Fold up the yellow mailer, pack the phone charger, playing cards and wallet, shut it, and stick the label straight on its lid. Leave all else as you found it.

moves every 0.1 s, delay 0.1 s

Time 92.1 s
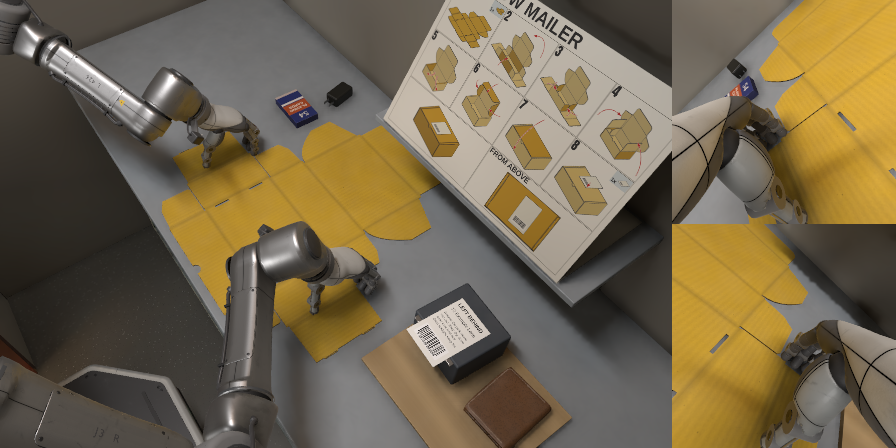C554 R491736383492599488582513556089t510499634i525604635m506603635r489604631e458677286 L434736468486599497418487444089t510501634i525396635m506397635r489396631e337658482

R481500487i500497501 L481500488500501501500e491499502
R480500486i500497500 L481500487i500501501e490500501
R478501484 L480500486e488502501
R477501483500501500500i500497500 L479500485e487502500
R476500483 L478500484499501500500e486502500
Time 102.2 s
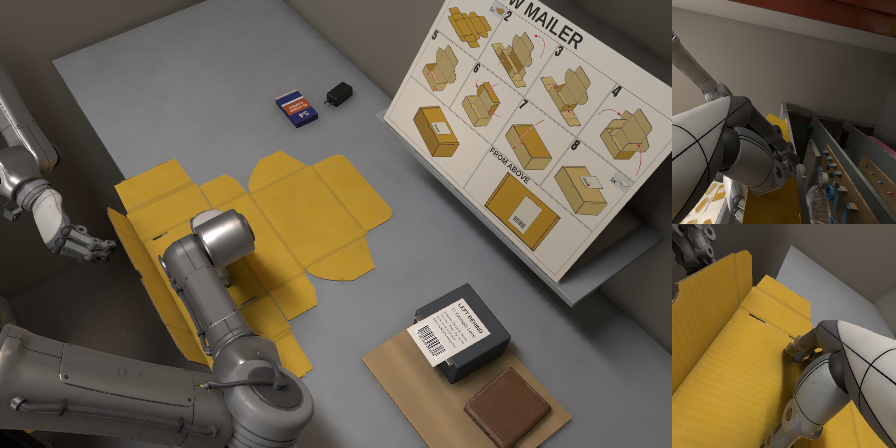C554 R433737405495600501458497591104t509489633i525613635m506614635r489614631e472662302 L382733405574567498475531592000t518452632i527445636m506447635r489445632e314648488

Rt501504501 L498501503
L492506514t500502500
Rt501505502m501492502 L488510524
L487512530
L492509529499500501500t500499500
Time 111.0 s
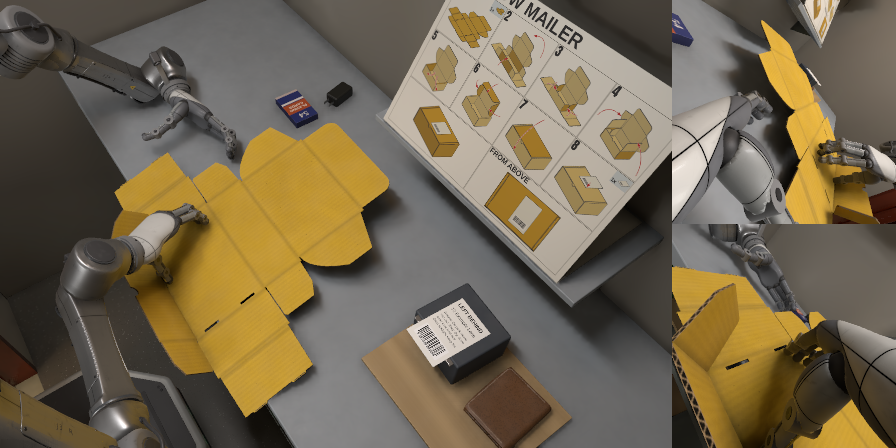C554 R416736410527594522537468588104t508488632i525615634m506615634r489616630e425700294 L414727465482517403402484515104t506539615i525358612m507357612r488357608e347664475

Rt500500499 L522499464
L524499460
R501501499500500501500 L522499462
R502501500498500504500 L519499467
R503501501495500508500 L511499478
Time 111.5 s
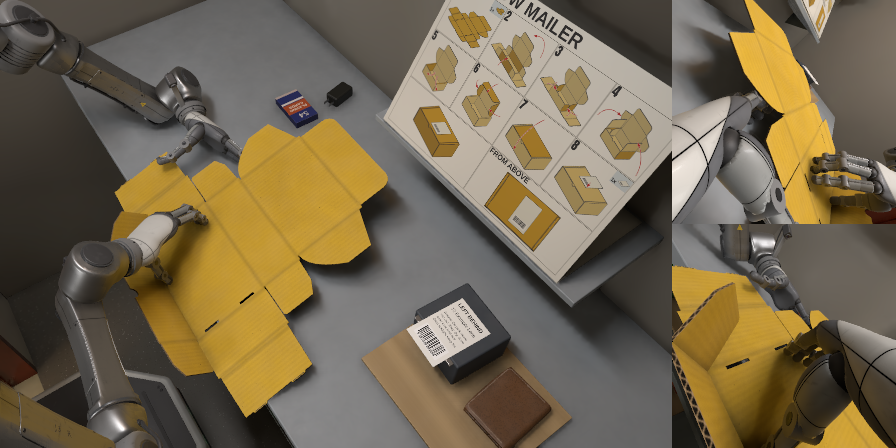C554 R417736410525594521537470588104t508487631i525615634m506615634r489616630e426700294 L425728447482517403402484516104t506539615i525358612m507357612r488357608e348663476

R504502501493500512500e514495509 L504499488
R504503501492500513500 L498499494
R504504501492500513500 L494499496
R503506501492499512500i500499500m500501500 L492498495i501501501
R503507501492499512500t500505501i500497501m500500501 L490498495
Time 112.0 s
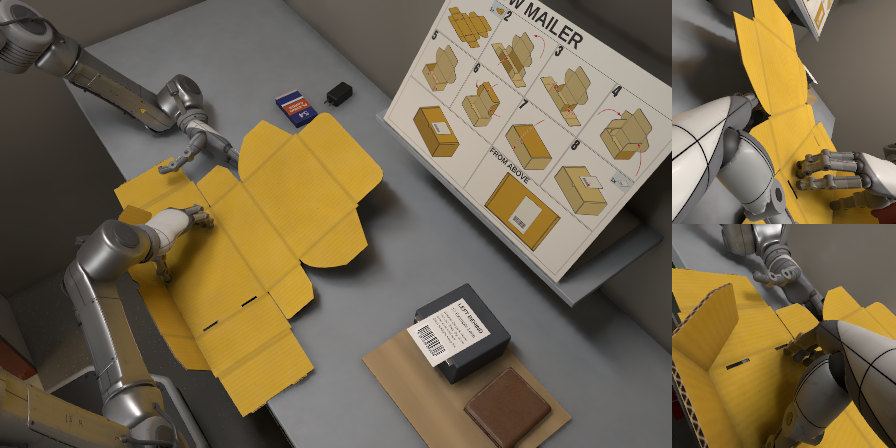C554 R418737410504600509541490591104t508487631i525615634m506615633r489616630e432697299 L425728444483517403402484515104t506539615i524355610m507357612r488357608e346663477

R502507500493500509500t500510503i500495502m500499501 L489499495500501499500
R501507500495500506500t500511503i499494502m501498501 L488499496500502499500i502504503
R500507499t500511502 L487499497500504498500
Rt500506502i500499500m501498502 L486498497500505498500i502505504
Rt499503501i500502499 L487497496500504498500
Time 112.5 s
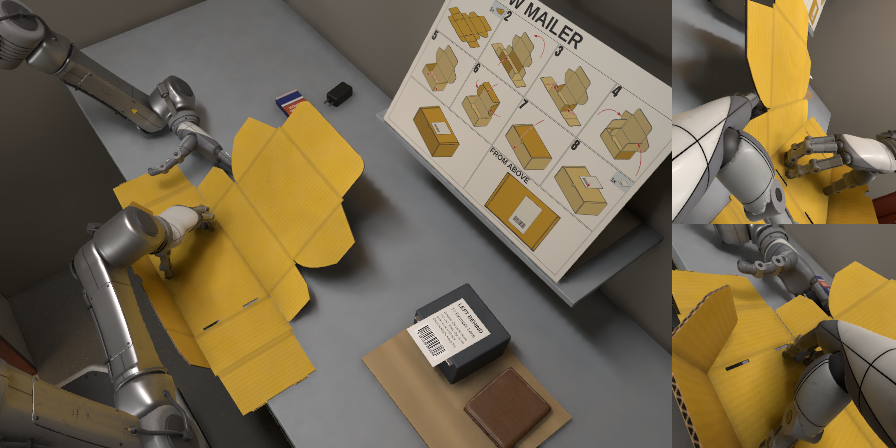C554 R418737411496600503542499591104t509491633i524609635m506615632r489616630e434696301 L419727442479517404403485519104t506539615i524355609m507357612r488357608e343662478

Rt499501501i500503499m501499502 L488496495i502506505
Rt499500500 L488495494i502507506
Rt499499499i500502499 L488494493i502508506
Rm500500501 L488494492i501509507
Rt500499499i500501499 L487493491i500510506
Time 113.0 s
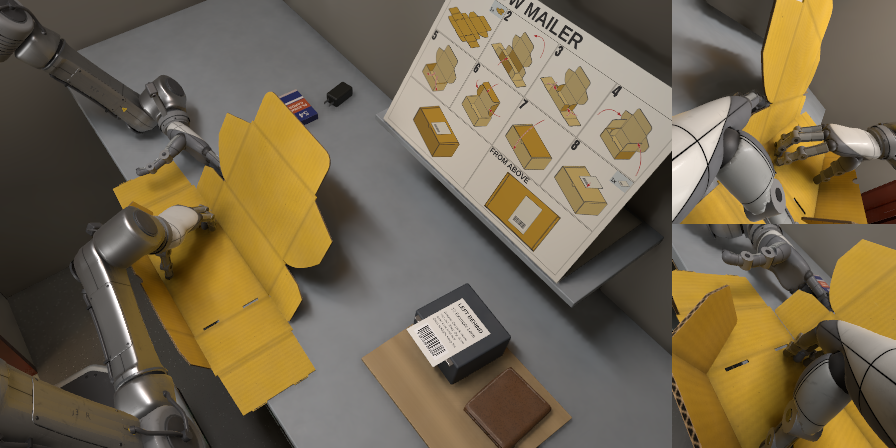C554 R418737411496600504542498591104t509490633i525612634m506614633r489616630e434696301 L414725440478517404403487520104t506539615i527355610m507357612r488357608e337659481

Rt500499500i500501500 L486494490i499510506
Rt500499500i500501500 L485495490i499509506
Ri500501500m501501502 L486496492i498507505
Rt500503501i500498501m501499502 L489498493
Rt500504501i500497501 L494504496500500500500i498505504
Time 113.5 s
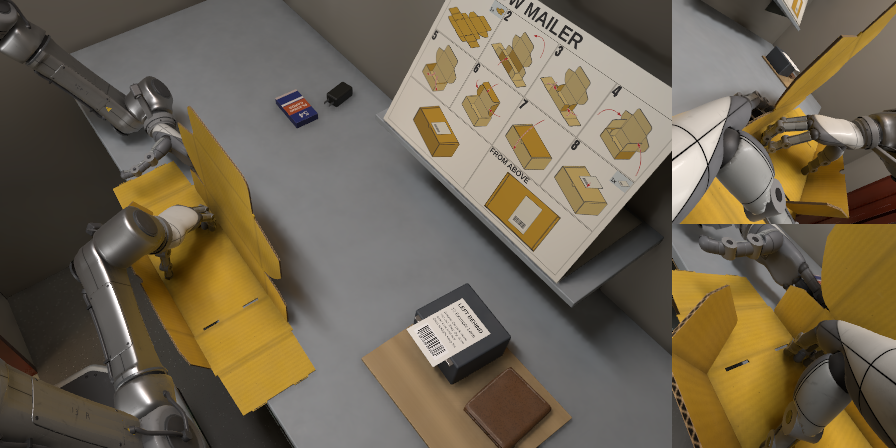C554 R418737411496600504542498591104t509490633i525614634m506614633r489616630e434696301 L408723435478517404403487520104t506539615i526360613m507357612r488357608e330657484

Rt500502501i500498501 L499510498500499500500
Rt500501500m500499501 L501513499500498499500
Rt500500499i500502499m500500501 L501513499500498499500i497503502
Rt500499499 Li497502501
L499503498
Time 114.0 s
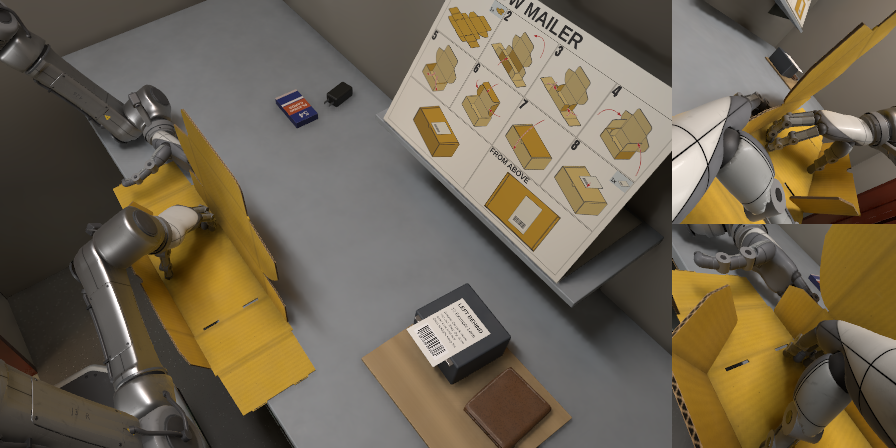C554 R418737411496600503542499591104t509490632i525613634m506614633r489616630e434696301 L408728435481517403402489517104t506539615i525360614m507357612r488357608e331661481

Rt500504502i500499501m501499502 Li498502501
Rt500508503i500496502m501498502 Li498502501
Rt500509502
Rt500506501i500497500
Rt499503500i500500499m500499501
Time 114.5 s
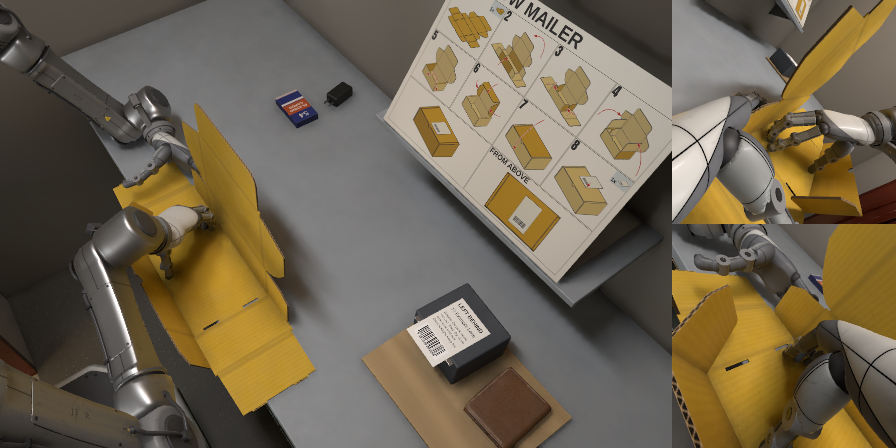C554 R418737411496600503542499591104t509492633i525610636m506615633r489616630e434696301 L408728435481517403402489517104t506539615i525357612m507357612r488357608e330661481

Rt499501500i500502499
Rt499500500i500505498m500500501 L498501496500497501500
Rt499499500 L498501490500492501500
L498501485500487500500
Ri501506498 L499501482500484499500
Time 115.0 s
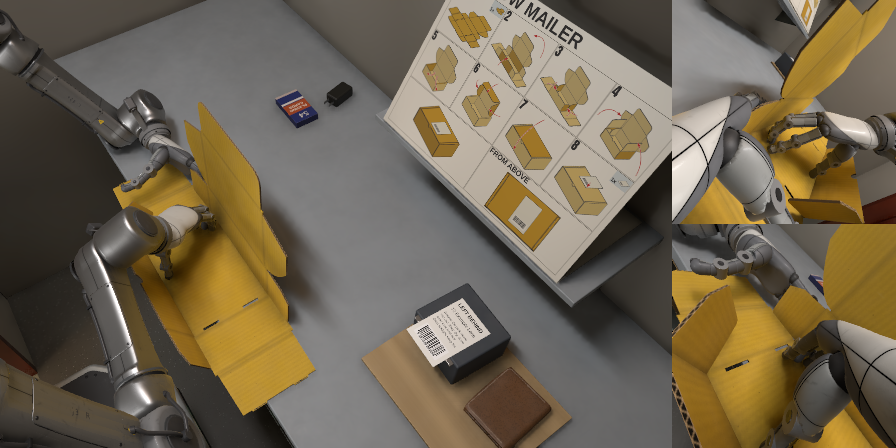C554 R418737411496600504542498591104t509490633i524608636m506614633r489616630e434696301 L409728432493517402401489505104t506539615i524357611m507357612r488357608e323662481

Rt500499499 L499502482500483497500
L500505482500483494500
Rt500498499 L501507482501484491500i501503502
Rt500499500 L502508483500485490500i502503502
Rt500501501i500502499 L503507485499486492500
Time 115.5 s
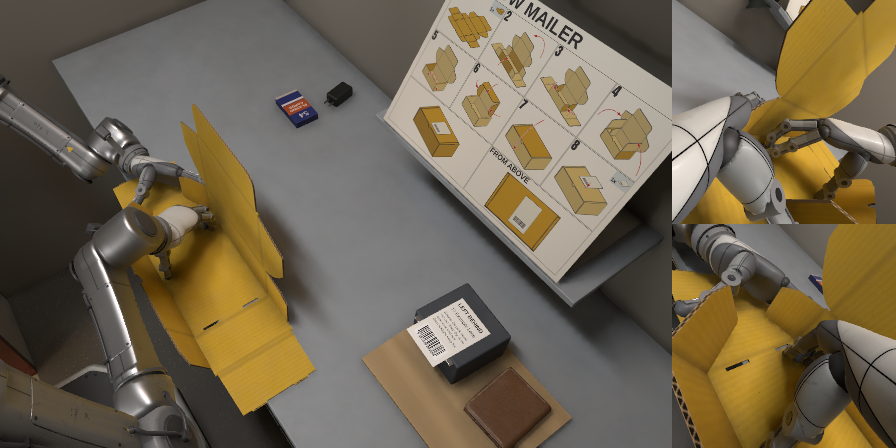C554 R418737411496600504542498591104t509490632i525611635m506614633r489616630e434696301 L411730425524517404403501476104t506539615i523358612m507357612r488357608e305674470

Rt500502501 L503505486499487494500
Rt500501500 L503504487498488496500
L502503489497490497500
Rt500499499i500504498 L502503491498492499500i501502502
L501504492497494499500
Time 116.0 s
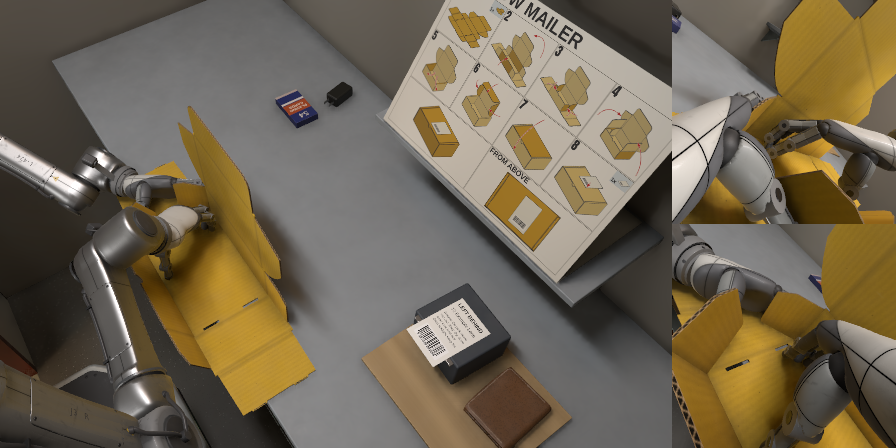C554 R418737411496600504542498591104t509490632i525609636m506614633r489616630e434696301 L414732421543513411410506457104t506539615i525358612m507357612r488357608e296683457

L500503493497495499500
Rt500501501 Lt500501499i501502502
Rt500502501i500503499
Rt500503501m501500502
Li499503503
Rt500501500i500503498 Lt501491508
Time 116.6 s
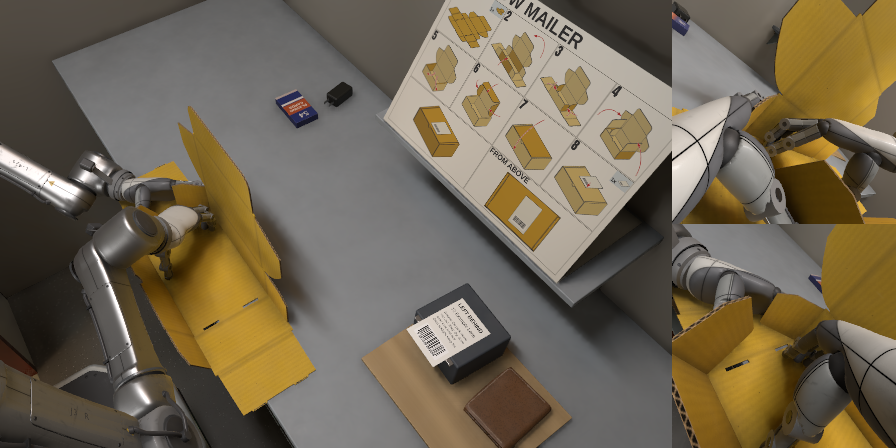C554 R418737411496600504542498591104t509490632i525610636m506614633r489616630e434696301 L414732420546514412411505455104t506539614i526357612m507357612r488357608e295684455

Rt499500500 Lt501489509
Ri500504498 Lt501491508
Rt500499500 Li500505503
Rm501501501 Li500505504
hold
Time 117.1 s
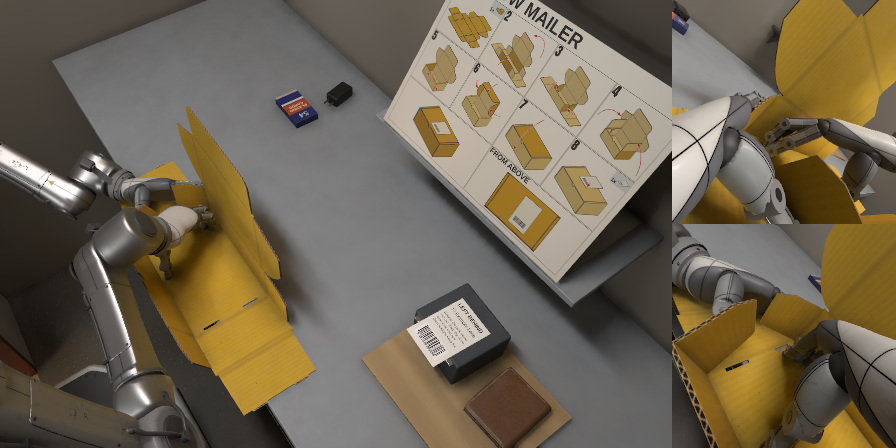C554 R418737411496600504542498591104t509490632i524609636m506614633r489616630e434696301 L414732420545514412411505455104t506536619i526357612m507357612r488357608e295684455

Lt501494505
hold
hold
hold
hold
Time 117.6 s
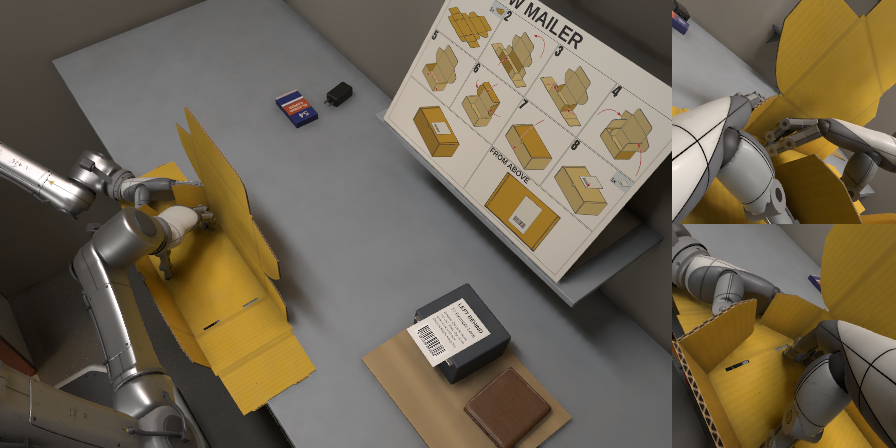C554 R418737411496600504542498591104t509490633i524609636m506614633r489616630e434696301 L413732420545513412411505455104t506535619i527357612m507357612r488357608e295684456

L500501497498501498500t500497502i500502502
L499500499498504499500t500500499i500500501
L498499501499505499500i500500499
L497498502500507500500t500502497i500500499
L497498502500506501500t500502498
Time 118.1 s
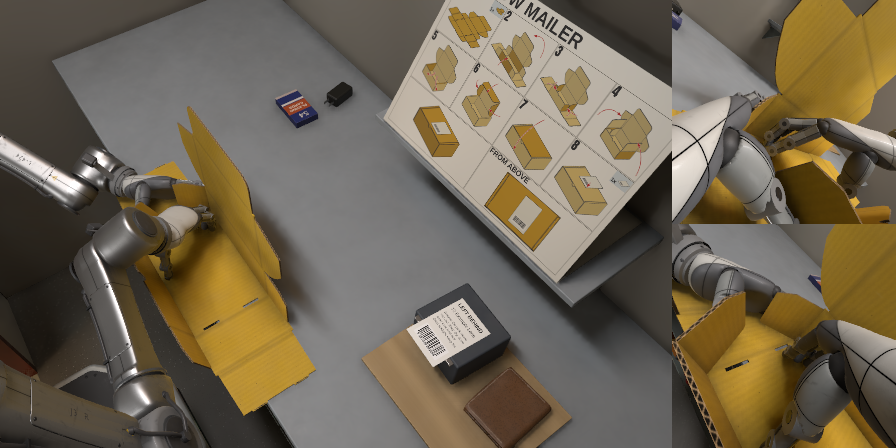C554 R418737411496600504542498591104t509490633i525610636m506614633r489616630e434696301 L412732421538513409408504462104t506536618i526355610m507357612r488357608e298681461

L498498501t500502498
L500499496499498500500t500504497
L502501492499493499500i501502502
L503502491498491498500
L502502491498492499500i501503503
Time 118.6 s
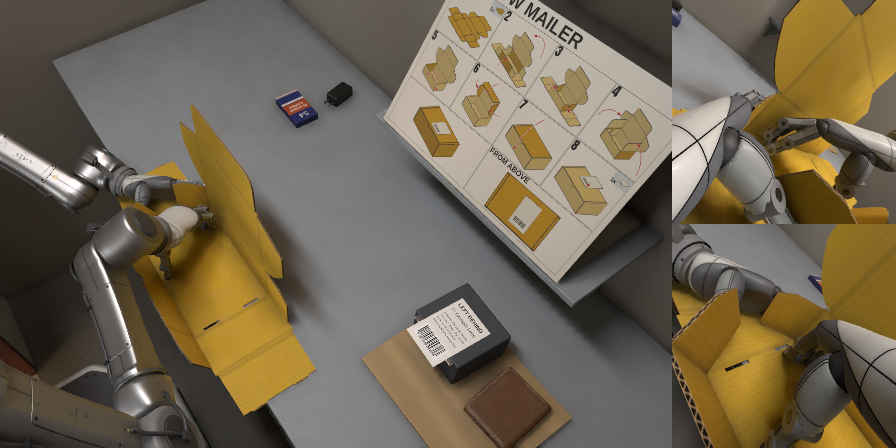C554 R418737411496600504542498591104t509490633i524610636m506614633r489616630e434696301 L413731420543511410410503457104t506539615i526354609m507357612r488357608e296683457

L501502493499495500500t500502499
L500502495499497499500
Li500504503
Lt500503498
Lt500495505
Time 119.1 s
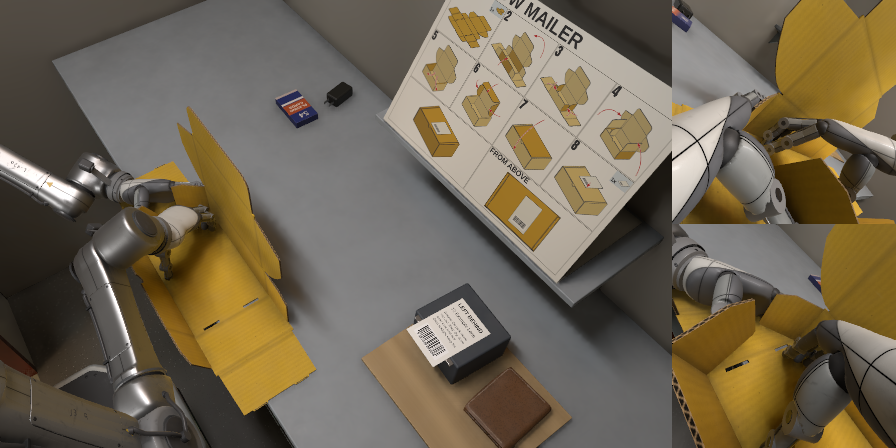C554 R418737411496600504542498591104t509489632i524609636m506614633r489616630e434696301 L413731419546512412411503454104t506539615i527355610m507357612r488357608e294685455

Lt501489509
hold
L501501496t501491507i499504503
hold
hold
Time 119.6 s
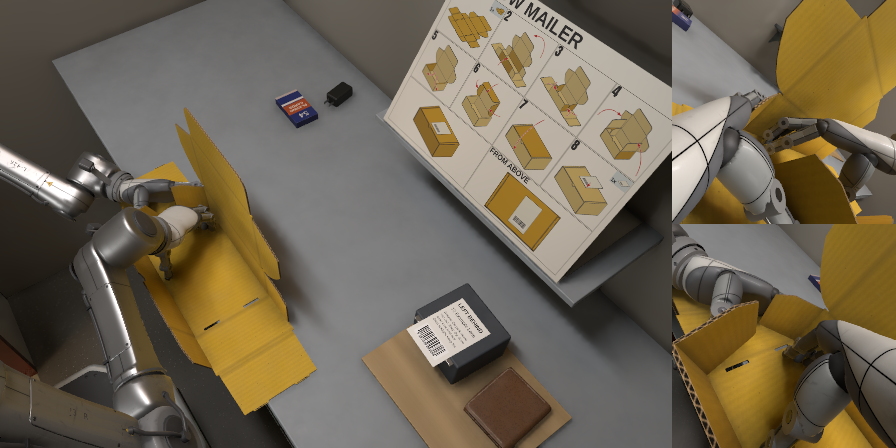C554 R418737411496600504542498591104t509489632i524610636m506614633r489616630e434696301 L413731419546511412411502454104t506537618i527356610m507357612r488357608e294684455

hold
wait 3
L501499495498498501500
L501497495497497503500
L502495495496497505500
L502493495496497506500
